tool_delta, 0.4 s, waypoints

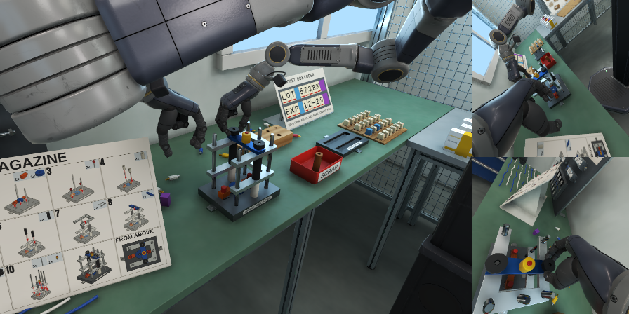R 15 409 826, 0 100 -1, -96 0 -27, 21, tips 11 29 123, 24 65 124, 7 65 124, -10 41 57, -21 41 51. L -95 326 574, 0 100 0, -76 0 -65, 50, tips 16 -15 124, 23 -79 125, 6 -79 125, -10 -40 66, -22 -39 60. Base. Camera 608, 3 52 86, 100 -5 0

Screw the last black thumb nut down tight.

R500500500500500524485t511527489i497488496m499485493r500501499l500501500 L500500500500500500501t500500500i500500500m500500500r500500499l500500500 B500500500
